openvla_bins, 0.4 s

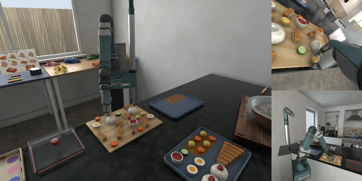R -164 134 906, -1 91 42, 6 42 -91, 13, tips 15 27 125, 16 67 126, 6 43 74. Base. Camera 523, -1 -91 -42

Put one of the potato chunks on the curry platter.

128 125 127 128 128 128 0 128 130 128 128 127 127 128 128 126 128 128 128
